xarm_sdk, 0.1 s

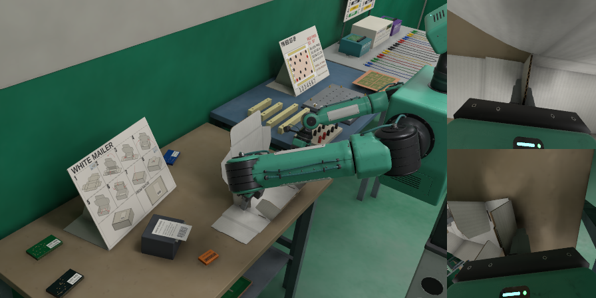R 545 -231 24, -3 46 -89, 3 -89 -46, 0. L 558 119 17, 19 0 -98, 2 -100 0, 3. Base. Camera -146 1413 1152, 46 -72 -52, -81 -58 9
right.set_servo_cartesian([544.7, -230.7, 24.1, -152.6, 0.5, 2.3])
right.set_gripper_position(0)
left.set_servo_cartesian([558.3, 119.0, 16.5, 179.9, -10.9, 0.9])
left.set_gripper_position(20)
base.move(0.0, 0.0, 0.0)

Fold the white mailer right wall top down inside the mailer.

right.set_servo_cartesian([544.7, -218.3, 46.8, -152.8, 0.3, 2.3])
left.set_servo_cartesian([557.6, 118.9, 7.2, 179.7, -10.0, 0.5])
left.set_gripper_position(32)
base.move(0.1, 0.0, 0.0)
